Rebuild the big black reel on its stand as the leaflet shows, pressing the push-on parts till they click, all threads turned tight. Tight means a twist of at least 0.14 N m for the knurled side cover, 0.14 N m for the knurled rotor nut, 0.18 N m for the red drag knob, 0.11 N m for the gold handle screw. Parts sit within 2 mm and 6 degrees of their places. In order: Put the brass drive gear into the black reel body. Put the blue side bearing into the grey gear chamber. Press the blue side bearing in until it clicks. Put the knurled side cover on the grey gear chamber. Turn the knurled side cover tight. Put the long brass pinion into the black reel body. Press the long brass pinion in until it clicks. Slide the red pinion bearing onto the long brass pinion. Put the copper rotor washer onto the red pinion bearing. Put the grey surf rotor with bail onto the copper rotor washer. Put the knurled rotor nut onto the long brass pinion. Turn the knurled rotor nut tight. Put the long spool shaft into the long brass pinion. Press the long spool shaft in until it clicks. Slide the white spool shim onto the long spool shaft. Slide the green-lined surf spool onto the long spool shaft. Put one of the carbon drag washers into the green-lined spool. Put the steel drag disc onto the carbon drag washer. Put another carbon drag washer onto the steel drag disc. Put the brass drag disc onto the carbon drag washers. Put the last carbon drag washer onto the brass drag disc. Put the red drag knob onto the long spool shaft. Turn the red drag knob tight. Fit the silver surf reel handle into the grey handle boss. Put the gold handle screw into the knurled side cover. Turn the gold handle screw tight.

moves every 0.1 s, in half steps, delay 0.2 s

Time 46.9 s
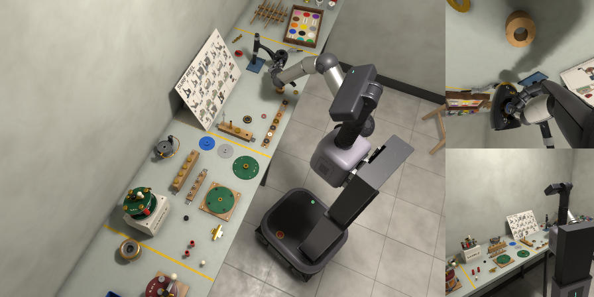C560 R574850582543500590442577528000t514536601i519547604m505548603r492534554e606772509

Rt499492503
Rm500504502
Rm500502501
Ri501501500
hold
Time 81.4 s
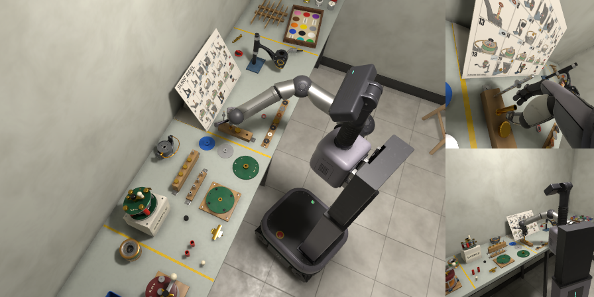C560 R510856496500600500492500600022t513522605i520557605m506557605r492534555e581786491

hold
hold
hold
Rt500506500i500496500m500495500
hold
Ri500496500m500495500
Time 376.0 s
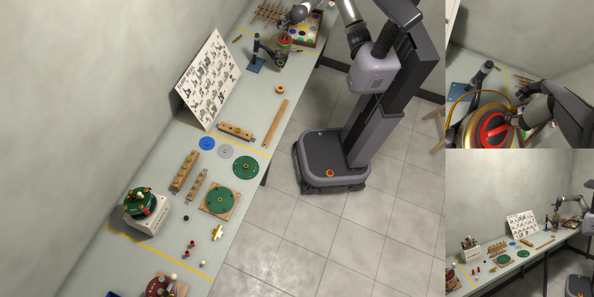C560 R574813602500600500465500594038t514518604i520569605m505569605r492534556e636771633

R516498499t497494500
R517498497t499493500
R515498497t503494501
R514500494t504495501
R513500491
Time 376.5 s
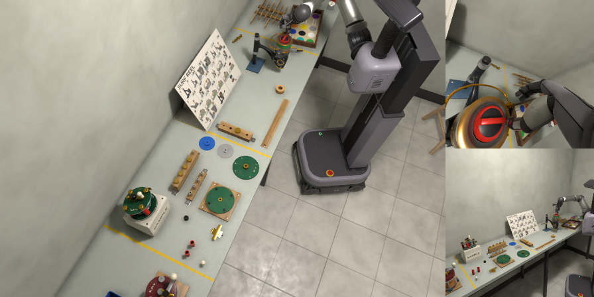C560 R577813603500600500464500593042t508514604i520569605m505569605r492534556e638773635

R514500489
R513498488
R512498486
R509498487
R505498489
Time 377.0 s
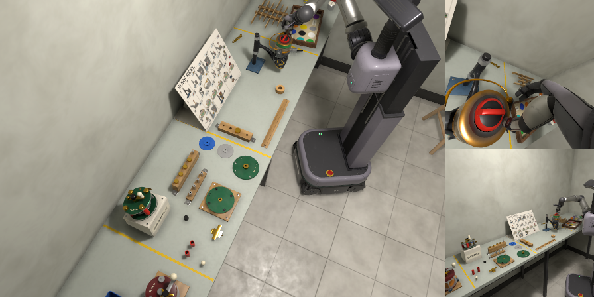C560 R580813601500600500464500593046t512510605i520569605m505569605r492534556e639773635

hold
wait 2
R498500495
R495500493500502500500
R492500489
R488500487500504500500
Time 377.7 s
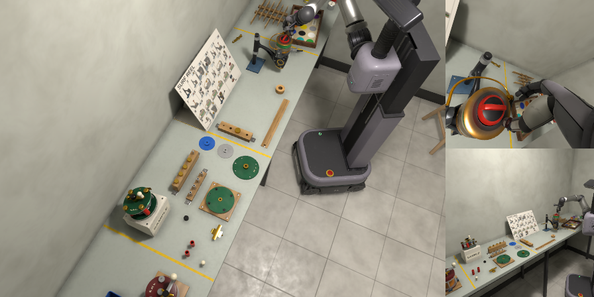C560 R581813600500600500464500593046t512510605i520569605m505569605r492534556e638772635

R488500487
R491500487
R494500486
R494500486t501500500
R492500485499500502500
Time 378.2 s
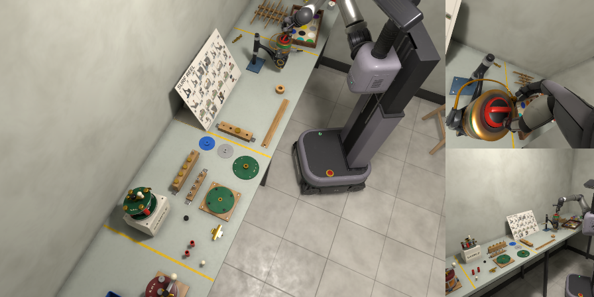C560 R579813598501600500466500594046t512510605i520569605m505569605r492534556e636770633

R490500484t502500500
R489500486
R490500488
R489500490
R487498491
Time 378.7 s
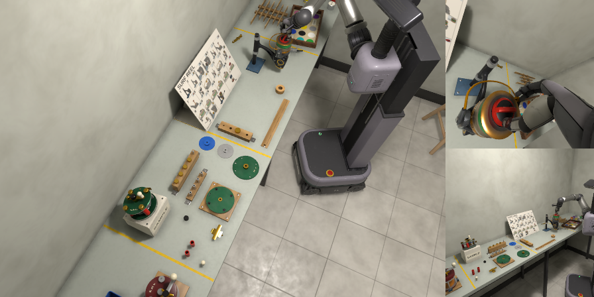C560 R577813595500600500466500594046t512510605i520569605m505569605r492534556e634768631

R485498495
R484498496
R485500499
R487500500
R486500502
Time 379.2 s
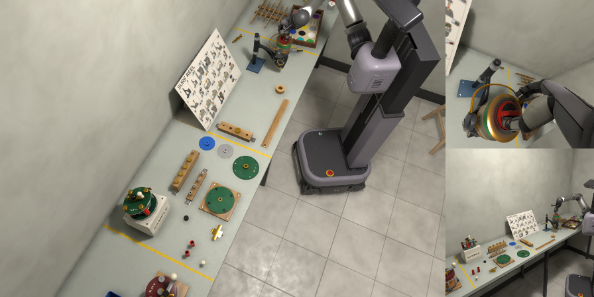C560 R574813594500600500466500594046t513510605i520569605m505569605r492534556e633767629

R487500504
R486500506t502502500
R487500509t502503500
R489500512t502504500
R491500513t502505500e496510507
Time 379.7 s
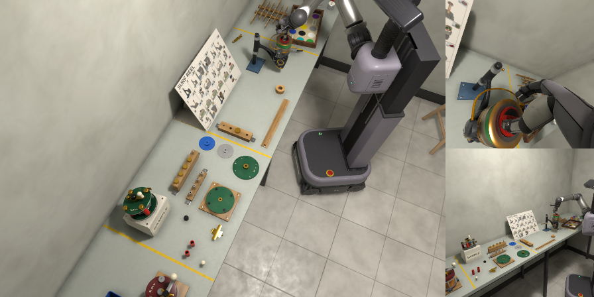C560 R571813595500600500466500594049t511507604i520569605m505569605r492534556e632767628

R494500512t502506500
R495500513
R497500514t502507500
R500500513t501507500
R502500514t500507500
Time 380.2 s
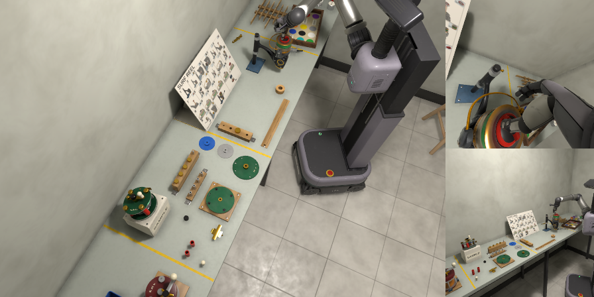C560 R570813597500600499466500594049t513507604i520569605m505569605r492534556e632768629

R504500513t499507499
R507500513
R510500512
R512500511t497503500
R513500509
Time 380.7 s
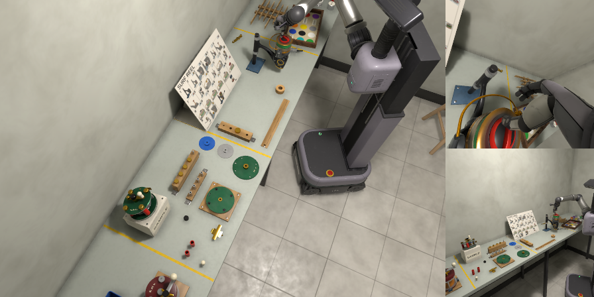C560 R570813600500600499466500594044t515512604i520569605m505569605r492534556e633770631

R514500507t496501500
R515500505t496500500
R517500502t496498500
R518500500t496497500
R517500497t496496500
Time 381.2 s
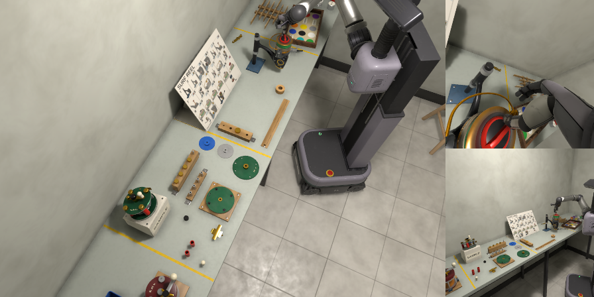C560 R572813603500600500466500594041t514515604i520569605m505569605r492534556e635771633

R518500496t496495500
R517500493t496494501
R516500490t496493501
R515500488
R513500487t498494500
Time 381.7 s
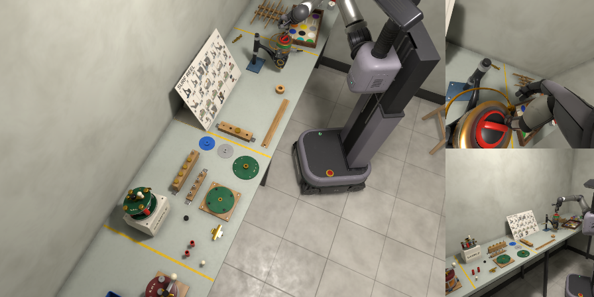C560 R576813603500600500466500594043t512513604i520569605m505569605r492534556e637772634

R510500485t499495500
R508500484
R507500481t500495499
R505500480
R503500481t501495499
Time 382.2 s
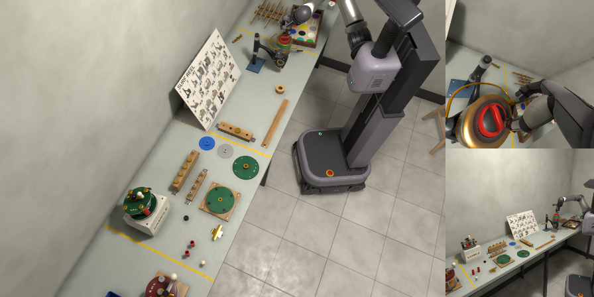C560 R578813601500600500466500594046t511510605i520569605m505569605r492534556e637771634

R501500480
R498500481t502497500
R496498482t503498500
R493498483
R490498484t504499501
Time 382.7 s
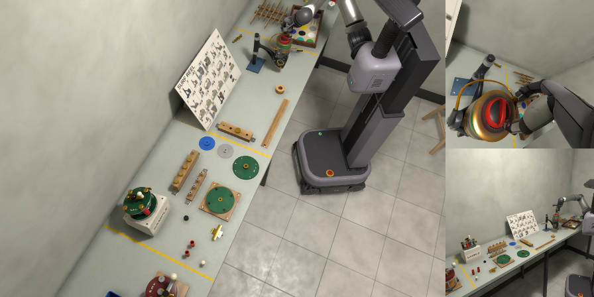C560 R578813598500600500466500594048t510508604i520569605m505569605r492534556e636769632

R489500486
R488500487t504499501
R488500489
R485498490t504499500e487500491
R484500492t505499500
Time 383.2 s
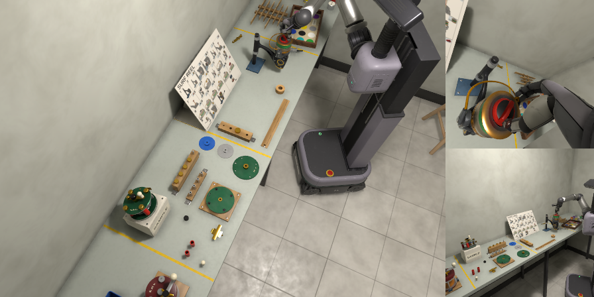C560 R577813595500600500466500594047t511509605i520569605m505569605r492534556e634768630

R482500495
R481500497
R482498500t506499500
R481498502t506500500
R482498504
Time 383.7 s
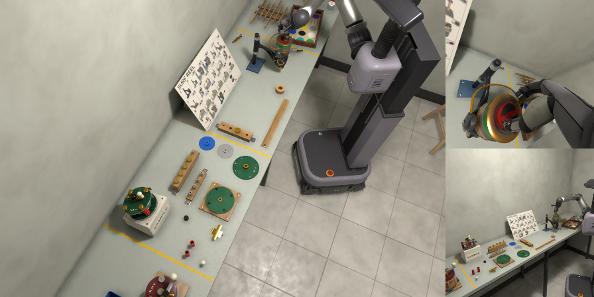C560 R574813594500600500466500594047t511509604i520569605m505569605r492534556e632767629

R484500505t507502500
R485500508
R486500511t508504500
R487498513t508506500
R488498514t508507500
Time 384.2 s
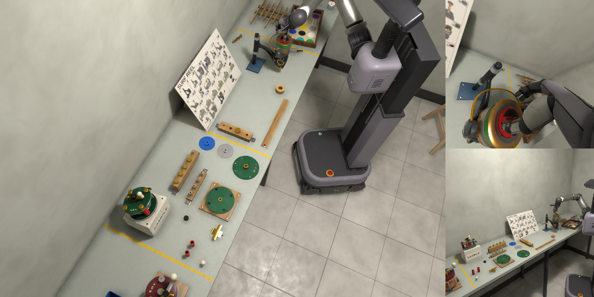C560 R572813595500600500466500594050t510506604i520569605m505569605r492534556e631767628

Rt508509500
Rt508511500
Rt507513500
Rt507514500
Rt507515500
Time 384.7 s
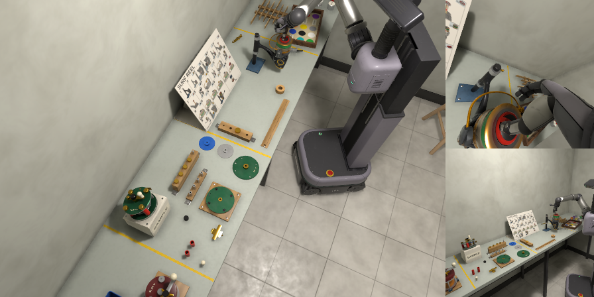C560 R571813597500600500465500594053t513503604i520569605m505569605r492534556e632768629

Rt507516500
Rt507517500
hold
R492500507t506517499
R489500512502504501500t505516499
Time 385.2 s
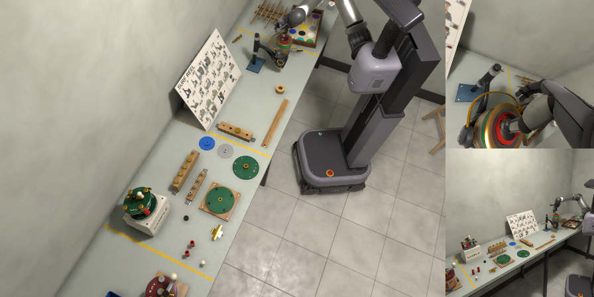C560 R571813597500600500465500594050t513506605i520569605m505569605r492534556e632768629

R489500517t505517498
R490500520
R493500523t505518498
R496500525t504519498
R500500522
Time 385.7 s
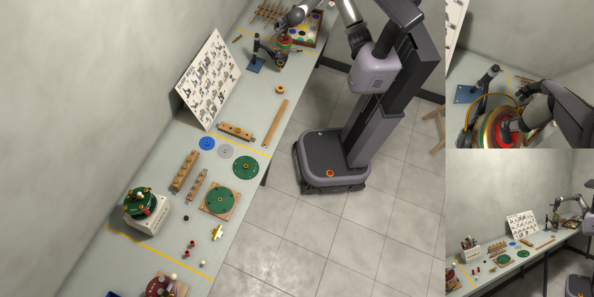C560 R570813598500600500466500594049t514507605i520569605m505569605r492534556e632768629

R500500518500502500500t502520497
Rt500521497
Rt499522497
Rt498523497
Rt497524496
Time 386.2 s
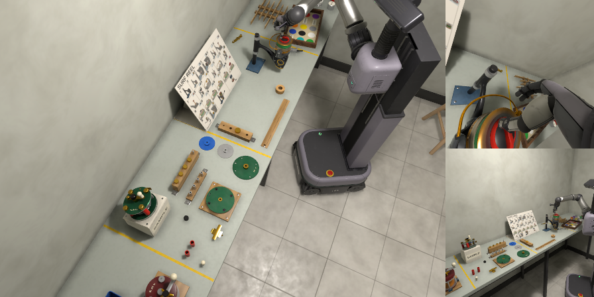C560 R570813600500600500467500594050t517506605i520569605m505569605r492534556e633769630

hold
Rt496525496
R499500511
Rt496524496
R505500516t496524496
